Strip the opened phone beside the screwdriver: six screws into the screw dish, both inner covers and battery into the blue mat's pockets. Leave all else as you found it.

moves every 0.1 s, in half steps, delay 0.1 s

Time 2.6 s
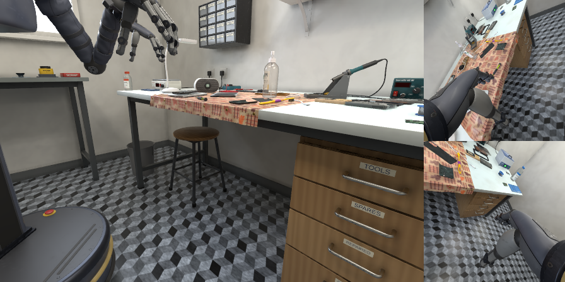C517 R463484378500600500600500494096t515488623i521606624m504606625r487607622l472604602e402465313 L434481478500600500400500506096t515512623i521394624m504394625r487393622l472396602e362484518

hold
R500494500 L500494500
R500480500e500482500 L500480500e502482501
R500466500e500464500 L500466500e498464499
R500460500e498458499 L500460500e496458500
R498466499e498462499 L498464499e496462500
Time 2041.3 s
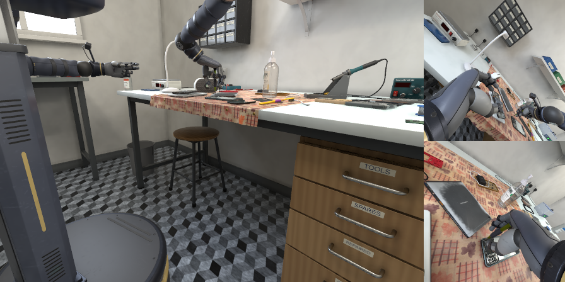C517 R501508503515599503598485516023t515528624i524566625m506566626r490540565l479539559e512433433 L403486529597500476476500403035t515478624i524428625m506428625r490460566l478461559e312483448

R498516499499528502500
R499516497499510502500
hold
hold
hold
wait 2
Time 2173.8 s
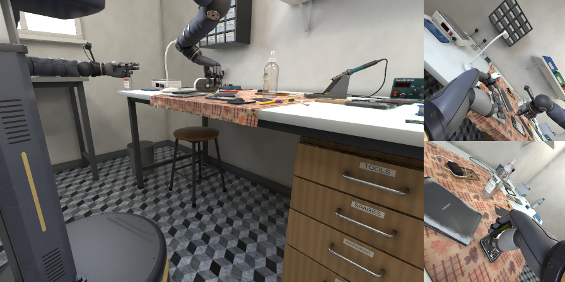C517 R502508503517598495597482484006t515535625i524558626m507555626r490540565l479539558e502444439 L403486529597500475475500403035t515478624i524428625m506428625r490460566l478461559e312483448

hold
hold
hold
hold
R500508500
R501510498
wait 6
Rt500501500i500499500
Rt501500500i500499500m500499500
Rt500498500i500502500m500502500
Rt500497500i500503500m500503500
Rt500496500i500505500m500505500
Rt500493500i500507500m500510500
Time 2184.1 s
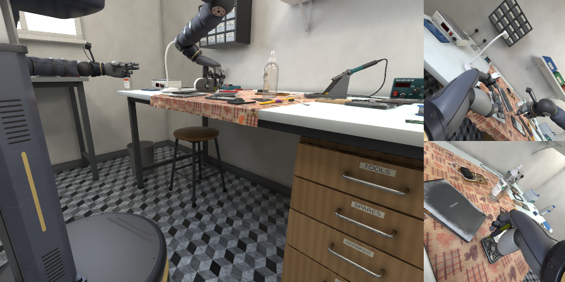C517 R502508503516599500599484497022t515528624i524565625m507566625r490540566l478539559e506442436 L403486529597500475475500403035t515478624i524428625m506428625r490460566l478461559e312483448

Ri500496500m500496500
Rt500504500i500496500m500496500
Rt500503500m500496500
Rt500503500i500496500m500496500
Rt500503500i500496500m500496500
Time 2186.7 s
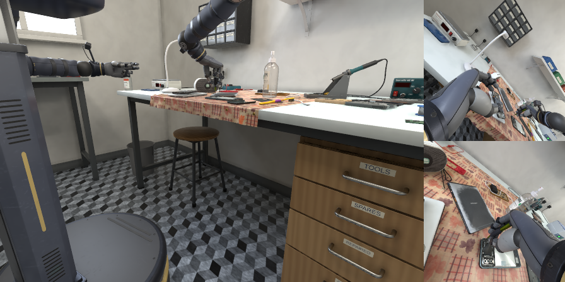C517 R502508502514599508585484550002t515538624i524557625m506554624r490542556l478542551e517436423 L403486529597500475475500403035t515478624i524428625m506428625r490460566l478461559e312483448

R503516495499460502500
R505516496499460502500
R504516498497460501500e517484470
R504516498497460501500e515484474
R505516496500460500500e515482474
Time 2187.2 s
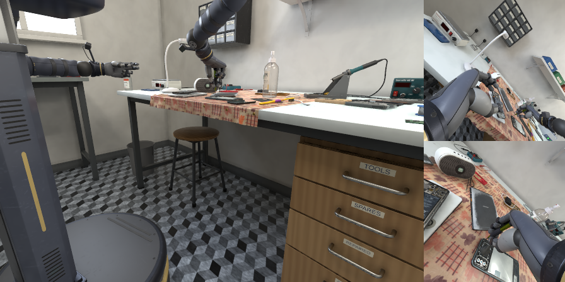C517 R502508502510599513560484578002t515538624i524557625m506553624r490542556l478542551e523432414 L403486529597500475475500403035t515478624i524428625m506428625r490460566l478461559e312483448

R505516496500460500500e513488473
R504516498497460501500i498490496m500496498r500501500e511488476
R505516496497462501500e508486484
R504516498499464502500e506484490
R504516498499466502500
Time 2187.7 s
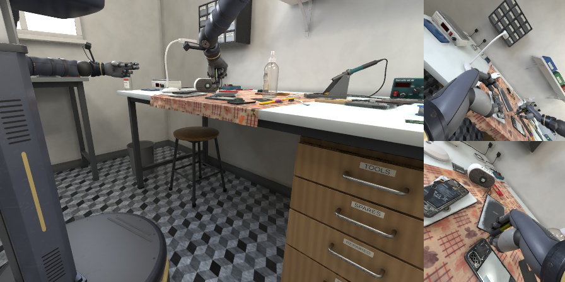C517 R503508502505599516527484595002t515538624i524557625m506554624r490543556l478542551e526426408 L403486529597500475475500403035t515478624i524428625m506428625r490460566l478461559e312483448

R504516498497470501500
R504516498497476501500
R504516498500480500500
R504516498500482500500
R504516498497486501500
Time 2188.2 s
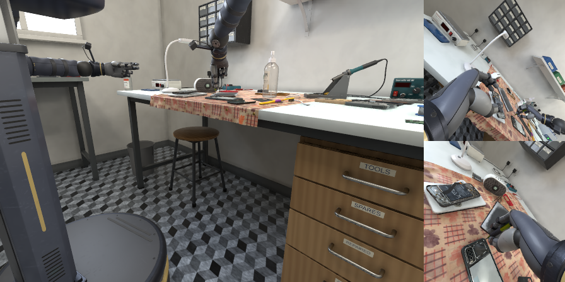C517 R503508502501599517502483599002t514538624i524557625m506554624r490543556l478542551e527421407 L403486529597500475475500403035t515478624i524428625m506428625r490460566l478461559e312483448

R503516499
hold
hold
R503514499t501513495i498492497m500497499
R500512500498504499500t500504499i499497499m500499500
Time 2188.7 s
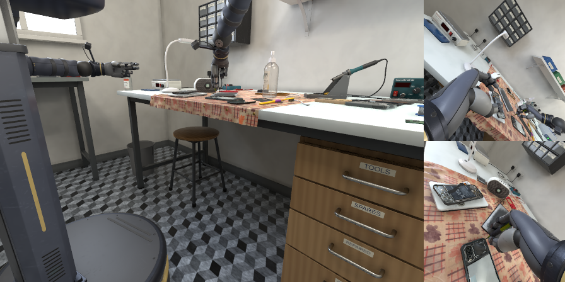C517 R503508502499599516496484599002t514538624i524557625m506554624r490543556l478542551e527419409 L403486529597500475475500403035t515478624i524428625m506428625r490460566l478461559e312483448

R500512500498520499500t500499500i500501500m500501500
R498514499499540502500t500498500i500502500m500502500
R498514499499560502500t500497500i500504500m500504500e491550503
R497512498500576500500t500497500i500504500m500505500e482550524
R496512500498584499500t501493500i500507500m500510500r500499502l501498502e475550543
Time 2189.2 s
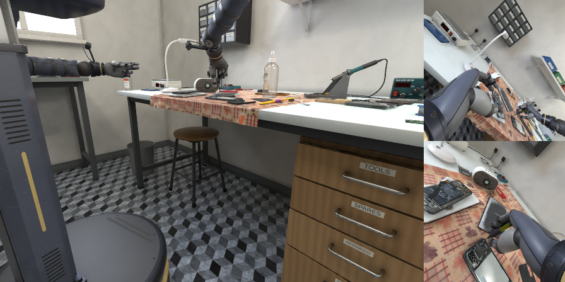C517 R503508502505599515531484594009t514535624i525560625m506557624r490543556l478542551e527426407 L403486529597500475475500403035t515478624i524428625m506428625r490460566l478461559e312483448

R496512502497586501500i499505500r500498506l501498503e465546561
R494514501497586501500m500505501r500499504l501498506e457544570
R496512500498586499500r500499503l500499505e450544570
R497512501498586499500r500500502e443540573
R498514503497582501500m501500500l500500502e440536568
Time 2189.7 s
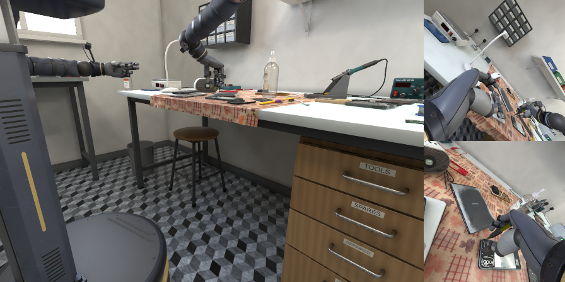C517 R502508503514599508589484543022t515529624i524566625m506565625r490541561l479539557e517437422 L403486529597500475475500403035t515478624i524428625m506428625r490460566l478461559e312483448

R496512502497568501500r500500502l500500502e445530555
R497512501497552501500r500500502e455524540
R498512499498530499500e473514523
Rr500500502
hold
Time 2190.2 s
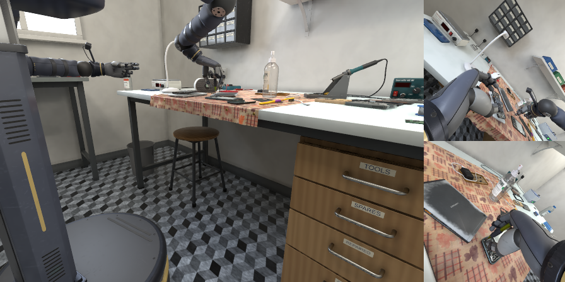C517 R502508503516599500599484497022t515528624i524566625m507565625r490541564l478539559e506443435 L403486529597500475475500403035t515478624i524428625m506428625r490460566l478461559e312483448

R501512498499500502500
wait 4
R500512496
Rt500503500i500497500m500496500
Ri500496500m500495500
Rt500503500i500496500m500495500
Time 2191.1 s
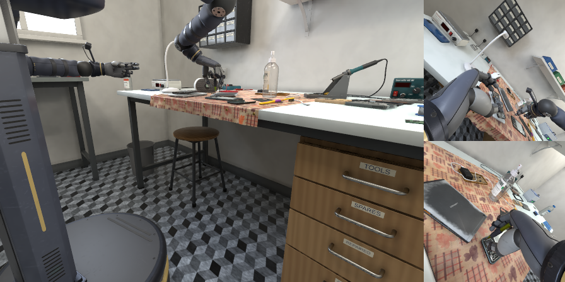C517 R502508503516599500599484497021t515529624i524565625m507565625r490541565l478539559e506443435 L403486529597500475475500403035t515478624i524428625m506428625r490460566l478461559e312483448

Rt500503500i500496500m500495500
Ri500496500m500495500
Rt500503500i500496500
Rt500503500i500496500m500499499
Rt500503500i500500501m500500499
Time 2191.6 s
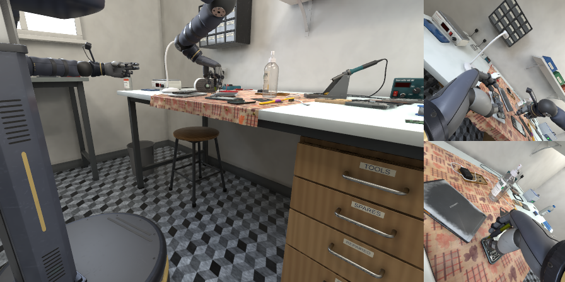C517 R502508503516599500599484497009t515534624i524559625m507557626r490541565l478539559e506443435 L403486529597500475475500403035t515478624i524428625m506428625r490460566l478461559e312483448

R499512497t500503501i500501500
Rt500502500i499497499m499498500
Rt501509497i499493498m499494498r500500499l501500498
Rt502515493i498490496m499491496r500500497
Rt502517493i498489496m500491496l501501497
R501514498t502518493i498489496m500492496r500500497
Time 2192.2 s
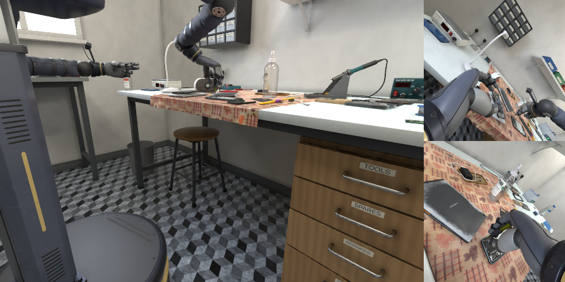C517 R502508503516599500599484497004t515537623i524557625m506555624r490541564l479539558e506443435 L403486529597500475475500403035t515478624i524428625m506428625r490460566l478461559e312483448

R500516500r500500497l501500498
R500516500499494502500t501518493m499493497l500500498
R499516497499490502500r499500497l500500498
R499516497499486502500
R501516498499480502500r500501497l500501498
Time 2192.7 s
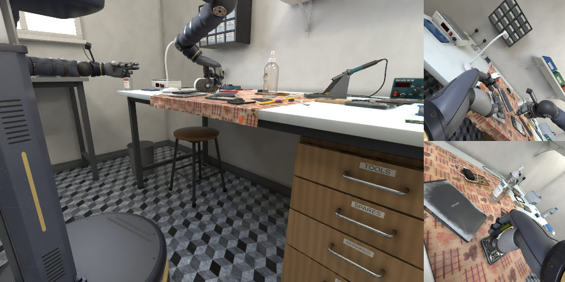C517 R502508503516599501599484502002t515538623i524557625m506554624r490541560l479540554e506443434 L403486529597500475475500403035t515478624i524428625m506428625r490460566l478461559e312483448

R502516497499476502500
R500516496497472501500
R500516496497468501500r499501498l500501498
R502516497499466502500
R503516495499462502500e527486470
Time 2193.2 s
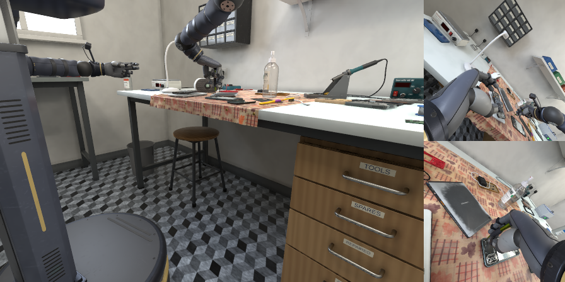C517 R502508503516599505595483527002t515538623i524557625m506553624r490542557l478541552e511441429 L403486529597500475475500403035t515478624i524428625m506428625r490460566l478461559e312483448

R503516495499460502500e527482470
R503516495499460502500m500496498r500501500
R502516497499460502500
R502516497497460501500
R502516497497458501500
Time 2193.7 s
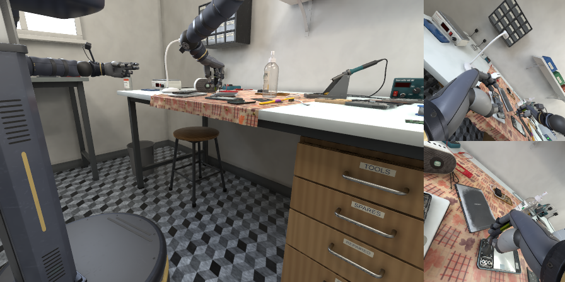C517 R502508502513599510579483559002t516537623i524557625m506552624r490543556l478542551e519436421 L403486529597500475475500403035t515478624i524428625m506428625r490460566l478461559e312483448

R503516495499458502500t500518493i497488496
R503516495499460502500e518484469
R503516495497460501500e515484474
R503516495497460501500e514488471
R505516496499460502500t500515494m500497499e512488474
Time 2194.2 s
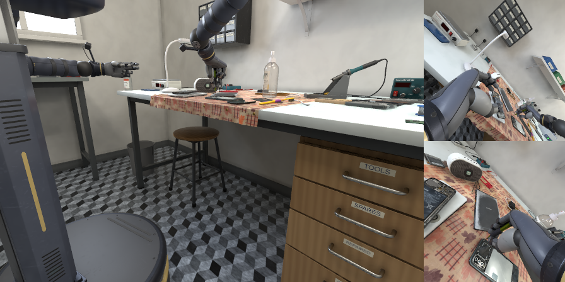C517 R502508502509599514551484585002t516538623i524557626m506552624r490543556l478542551e524431412 L403486529597500475475500403035t515478624i524428625m506428625r490460566l478461559e312483448

R505516496499460502500t499514495i498488496m500498500e510484480
R505516496497462501500i498489496
R505516496497464501500t499513495i498490496m501498499
R505516496497468501500t500511496i498491496m501498499
R502516497497470501500t500509497i498492497m501499499
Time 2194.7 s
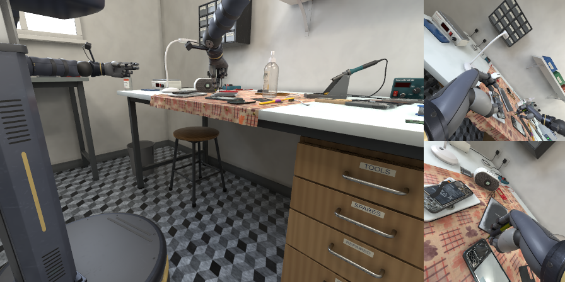C517 R503508502503599516518484597002t514538623i524557626m506553625r490543556l478542551e527426407 L403486529597500475475500403035t515478624i524428625m506428625r490460566l478461559e312483448

R502516497499474502500
R502516497499480502500t500510497i498491497
R502516497497484501500t500511496
R501516498497486501500
hold
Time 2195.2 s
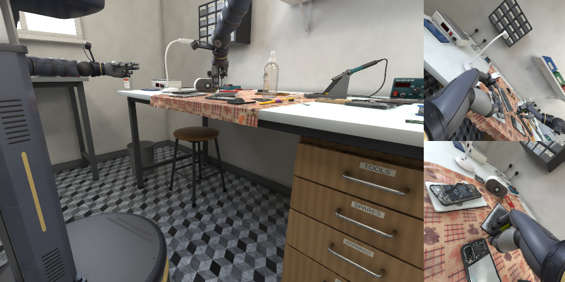C517 R503508502500599516498484599002t514538623i524557626m506553624r490543556l478542551e527421407 L403486529597500475475500403035t515478624i524428625m506428625r490460566l478461559e312483448

hold
R500516496t503510497i498492497m499496498
hold
Rt503511496
Rt503512496
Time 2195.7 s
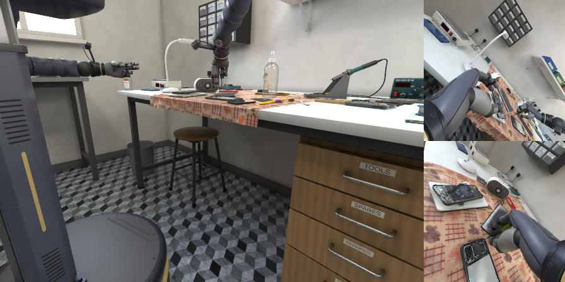C517 R503508502499599517496483599002t514538623i524557626m506553624r490543556l478542551e527420408 L403486529597500475475500403035t515478624i524428625m506428625r490460566l478461559e312483448

Ri498491497
R501514498m500496498
R502510501
R501506503
R501502503
R501498503t502511496i498492497m500497498
R500496500
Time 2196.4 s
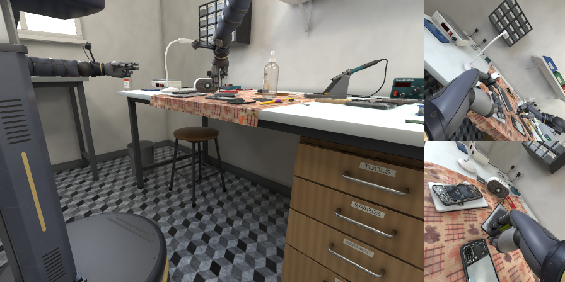C517 R503508502499599516496484599001t514538623i525557626m506552624r490543556l478542551e527419409 L403486529597500475475500403035t515478624i524428625m506428625r490460566l478461559e312483448

R500494500t501506498i498494498m501500500
hold
hold
hold
hold
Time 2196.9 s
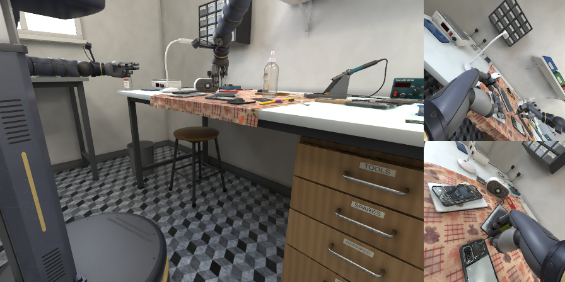C517 R503507503499599515496484599002t514538623i525557626m506553624r490543556l478542551e527418409 L403486529597500475475500403035t515478624i524428625m506428625r490460566l478461559e312483448

hold
hold
R498500499500516500500t501506499i498494498l500500501e499514497
R497500501500532500500
R497498501501536498500t501506498
R500500500501536498500t500505498m500501500r500500501
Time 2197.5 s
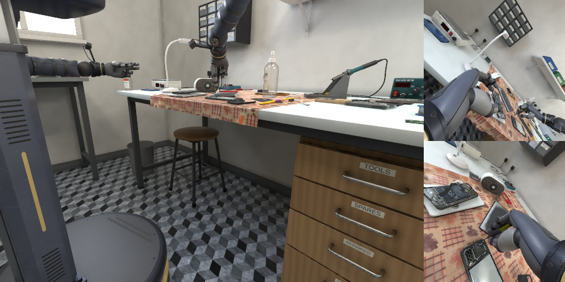C517 R503507503501599515512485598002t514538624i525557626m506553624r490543556l478542552e527421408 L403486529597500475475500403035t515478624i524428625m506428625r490460566l478461559e312483448

R499500502500538500500t500503499i498495498l501499501
R496500502500538500500r500499502l501499502
R496500502500536500500t501504499e490514522
R498500499500536500500t501506498i499493498l501500500
R497498501499536497500t501507498m500499500r500500499
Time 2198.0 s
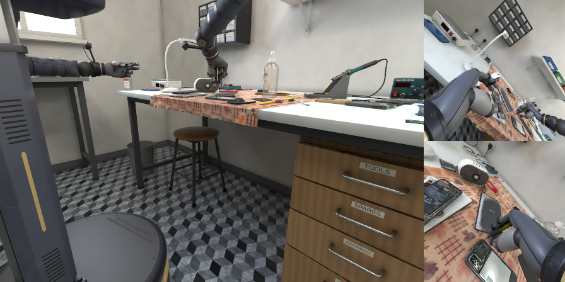C517 R503507503507599514545484588003t514537624i524558626m506553624r490542558l478541553e525428410 L403486529597500475475500403035t515478624i524428625m506428625r490460566l478461559e312483448

R497500501498536499500r500501498l500501498
R499502502500538500500
R499500502500538500500t501505498
R497500501498536499500t500504499i498494498m500501500e480512535
R499500502498536499500t500503499i498495498r500500501l501499501
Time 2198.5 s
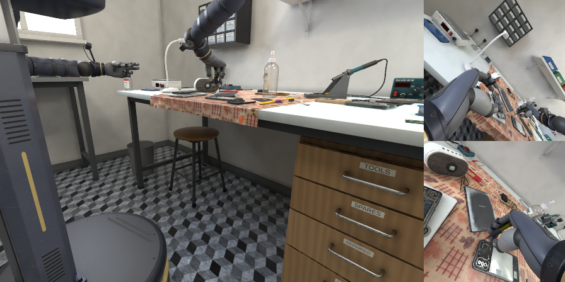C517 R503507503511599510573485566002t514538624i525557626m506553625r490543557l478542551e521433417 L403486529597500475475500403035t515478624i524428625m506428625r490460566l478461559e312483448

R499500502501536498500t500504499
R497500501500538500500t501504499r500499502l501499502
R497500501500538500500t501505498i498494498e476512534
R499500502500534500500t501506498m500499500
R499500502498520499500r500501499l500501499
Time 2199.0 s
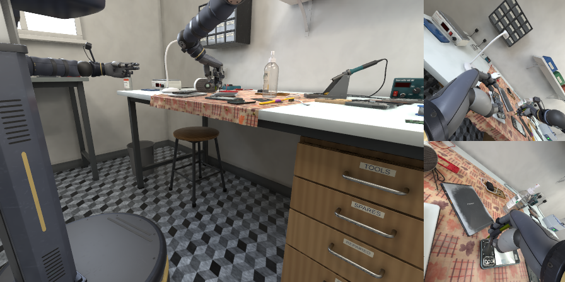C517 R502507503515599506592484536003t513538624i524558626m506553624r490542559l479540553e515437426 L403486529597500475475500403035t515478624i524428625m506428625r490460566l478461559e312483448

Rt501507498i498493498r500501498
Ri498492497l500501498
Rr500500498
hold
Ri499493498
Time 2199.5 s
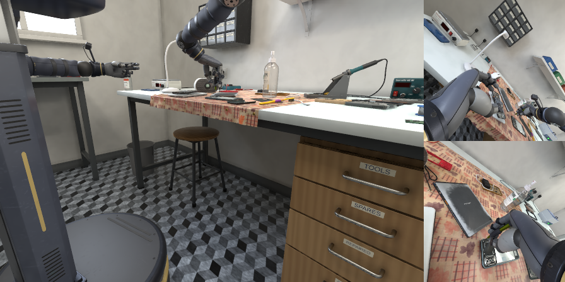C517 R502507503515599504594484531002t513538624i524557626m506553625r490543556l478542551e513438429 L403486529597500475475500403035t515478624i524428625m506428625r490460566l478461559e312483448

Rt501506498
hold
Ri498494498
Rt501505499
Rm500501500r500500501l500500501
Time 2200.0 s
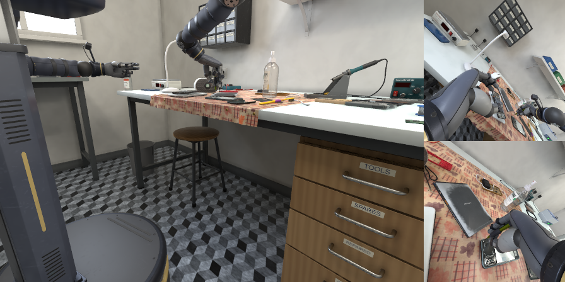C517 R502507503515599504594484531002t513538624i525557626m506553625r490542556l478542551e513438429 L403486529597500475475500403035t515478624i524428625m506428625r490460566l478461559e312483448

hold
Rt501504499i498495498r500500502
Rt501503499l501499501
R500500500500502500500i499495498r500499502l501499502
R499500497501510498500
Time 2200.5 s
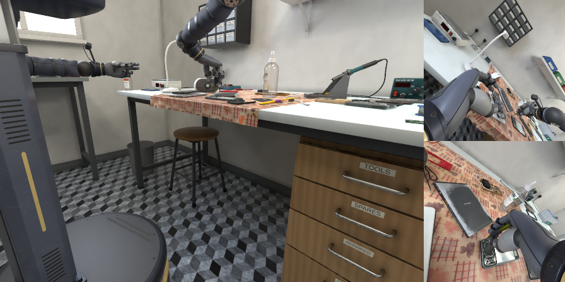C517 R502507503515599504594484531003t513538624i524558626m506553625r490542558l478541553e513438429 L403486529597500475475500403035t515478624i524428625m506428625r490460566l478461559e312483448

R498502496501516498500t501504499i499494498
R499502497500512500500t501506498i498494498m500499500
R500502500r499501499l500500499
R500502500i498493498r499501498l500501498
hold
